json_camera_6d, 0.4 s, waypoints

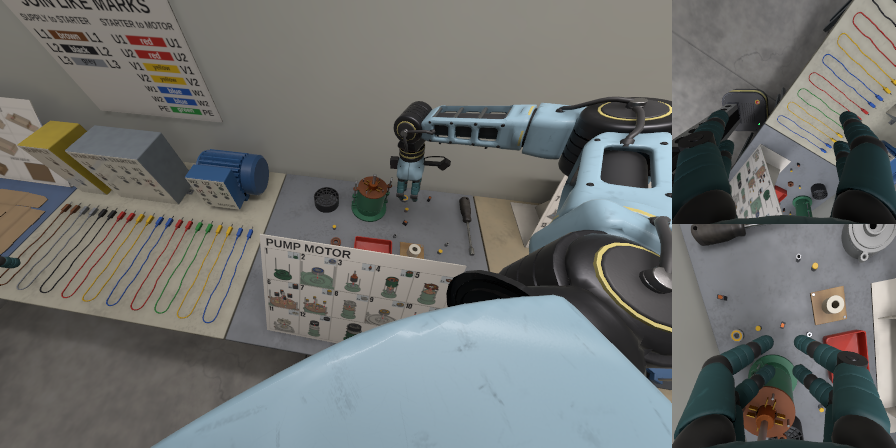R 216 -93 680, 21 59 78, -34 79 -51, 20, tips 19 -18 130, 19 18 130, -19 17 130, -19 -18 130. L -495 116 320, 0 54 84, -44 -76 49, 112, tips 19 66 131, 19 -66 131, -19 -66 131, -19 66 131. Base. Head -26 57. Camera 686, 0 -54 -84
{"right": {"position": [0.216, -0.093, 0.680], "rotation": [0.916, 0.162, -0.367, -0.343, 0.790, -0.508], "gripper": 0.020, "thumb": [0.019, -0.018, 0.130], "index": [0.019, 0.018, 0.130], "middle": [-0.019, 0.017, 0.130], "ring": [-0.019, -0.018, 0.130]}, "left": {"position": [-0.495, 0.116, 0.320], "rotation": [-0.900, 0.366, -0.236, -0.435, -0.757, 0.487], "gripper": 0.112, "thumb": [0.019, 0.066, 0.131], "index": [0.019, -0.066, 0.131], "middle": [-0.019, -0.066, 0.131], "ring": [-0.019, 0.066, 0.131]}, "base": [0.000, 0.000, 0.000], "head": [-0.450, 1.000]}

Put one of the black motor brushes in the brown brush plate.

{"right": {"position": [0.254, -0.020, 0.760], "rotation": [0.665, 0.376, -0.646, -0.707, 0.597, -0.380], "gripper": 0.025, "thumb": [0.019, -0.020, 0.131], "index": [0.019, 0.020, 0.131], "middle": [-0.019, 0.021, 0.131], "ring": [-0.019, -0.020, 0.131]}, "left": {"position": [-0.495, 0.116, 0.320], "rotation": [-0.900, 0.366, -0.236, -0.435, -0.757, 0.487], "gripper": 0.112, "thumb": [0.019, 0.066, 0.131], "index": [0.019, -0.066, 0.131], "middle": [-0.019, -0.066, 0.131], "ring": [-0.019, 0.066, 0.131]}, "base": [0.000, 0.000, 0.000], "head": [-0.447, 1.000]}
